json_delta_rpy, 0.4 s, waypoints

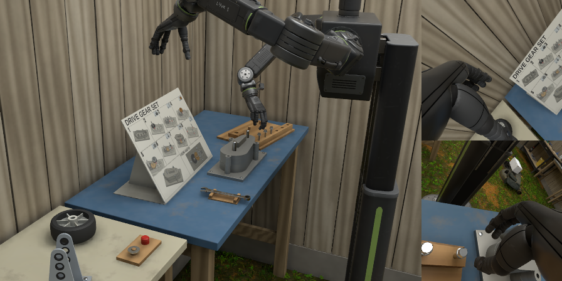R 337 -292 105, 0 0 -100, -64 77 0, 36, tips 13 15 104, 20 64 105, 5 64 105, -8 34 56, -18 33 50. L 512 319 504, 0 0 -100, -90 43 0, 81, tips 13 10 103, 18 -89 104, 3 -90 105, -11 -90 102, -24 -88 86. Base. Camera 134 1606 782, 19 -91 -37, -98 -21 2

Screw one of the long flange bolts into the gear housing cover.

{"right": {"position": {"x": -5.5, "y": -17.7, "z": -17.8}, "rotation": {"roll": -0.1, "pitch": -0.4, "yaw": -3.7}, "thumb": {"thumb_x": 0.1, "thumb_y": 0.1, "thumb_z": 0.0}, "index": {"index_x": 0.0, "index_y": -0.4, "index_z": 0.0}, "middle": {"middle_x": 0.0, "middle_y": 0.1, "middle_z": 0.0}, "ring": {"ring_x": 0.0, "ring_y": 0.1, "ring_z": -0.4}, "little": {"little_x": 0.2, "little_y": 0.1, "little_z": 0.0}}, "left": {"position": {"x": 0.8, "y": 0.2, "z": -0.4}}, "base": {"forward": -0.1, "left": -0.1, "turn_left": 0.0}}
